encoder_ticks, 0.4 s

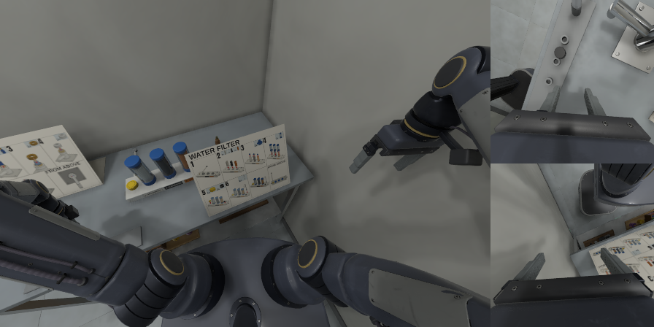R joints 34 -20 16 99 -14 93 -20, 259 -357 382, 0 0 -100, 0 100 0, 110. L joints 40 21 -21 98 -19 47 -98, 244 591 100, -15 10 -98, 79 62 -5, 48. Torso joints 575. Base. Camera 45 -5 720, 59 -4 -80, -7 -100 0
2433,1826,2230,3172,1892,3111,1821,110,2503,2282,1809,3158,1836,2579,929,48,575,0,0,2048

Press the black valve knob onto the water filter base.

2433,1826,2230,3171,1893,3112,1821,110,2535,2292,1708,3206,1795,2456,965,48,575,0,0,2048
